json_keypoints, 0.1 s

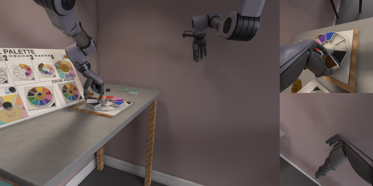R 505 -191 241, 0 -17 -99, 98 -22 4, 96, tips 15 -12 123, 26 105 124, 5 106 125, -16 106 122, -40 102 103. L 228 363 45, -5 16 -99, -39 90 17, 28, tips 15 -16 124, 23 -73 126, 5 -45 62, -12 -43 56, -28 -40 51. Base. Camera -554 112 286, 97 3 -25, 4 -100 5
{"right": {"points": [505.0, -171.0, 359.4, 448.4, -178.3, 238.9, 561.5, -203.7, 243.2], "thumb": [15.0, -12.1, 123.1], "index": [25.9, 105.4, 124.4], "middle": [5.0, 106.3, 125.3], "ring": [-16.1, 106.2, 121.7], "little": [-39.7, 102.0, 103.2]}, "left": {"points": [234.3, 343.7, 163.4, 218.6, 385.0, 49.2, 237.6, 341.5, 41.0], "thumb": [15.0, -15.7, 124.4], "index": [22.8, -73.2, 125.5], "middle": [5.0, -44.6, 62.4], "ring": [-11.8, -42.7, 55.9], "little": [-27.6, -39.7, 51.1]}, "base": [0.0, 0.0, 0.000]}

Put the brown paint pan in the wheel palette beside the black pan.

{"left": {"points": [233.9, 344.0, 161.5, 222.3, 378.0, 45.8, 235.2, 348.5, 40.4], "thumb": [17.0, -27.8, 123.0], "index": [21.9, -61.4, 123.3], "middle": [5.0, -44.7, 62.4], "ring": [-11.6, -42.7, 55.8], "little": [-27.3, -39.3, 51.4]}, "base": [0.1, 0.1, 0.000]}
